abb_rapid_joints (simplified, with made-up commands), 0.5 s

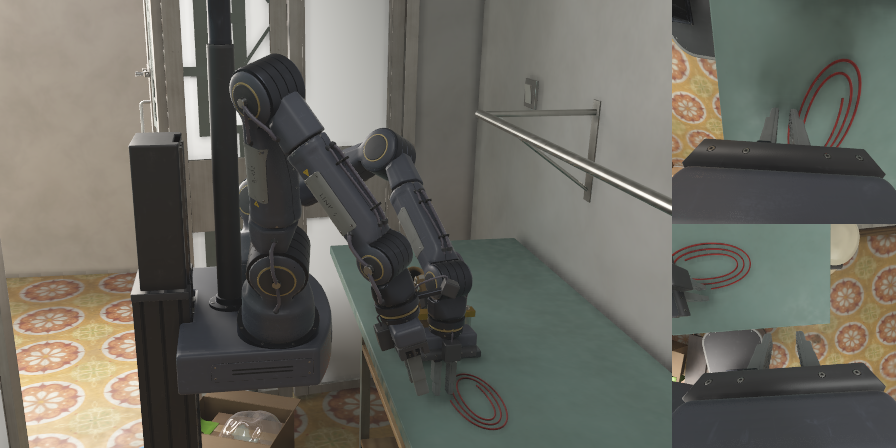R joints 8 -3 -40 131 -8 26 -45, 268 -419 931, 27 -1 -96, 0 -100 1, 34. L joints -43 78 15 70 -36 53 -12, 371 -229 803, 0 0 -100, 100 6 0, 15. Torso joints 522. Base. Camera -24 -1472 1535, 14 94 -30, 99 -15 0
T_ROB_R: MoveAbsJ [8.4,-3.5,-40.1,131.2,-8.4,25.9,-44.9], v10, fine, tool0;
T_ROB_R: g_MoveTo 33.8;
T_ROB_L: MoveAbsJ [-42.6,78.5,14.9,70.4,-35.6,53.4,-11.7], v10, fine, tool0;
T_ROB_L: g_MoveTo 15.0;
Set_torso [521.7];
Set_base [0.0,0.0,0.0];

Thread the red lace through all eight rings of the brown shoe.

T_ROB_R: MoveAbsJ [8.4,-3.5,-40.1,131.2,-8.3,25.8,-45.0], v10, fine, tool0;
T_ROB_L: MoveAbsJ [-42.8,81.6,14.9,65.6,-35.3,54.8,-13.0], v40, fine, tool0;
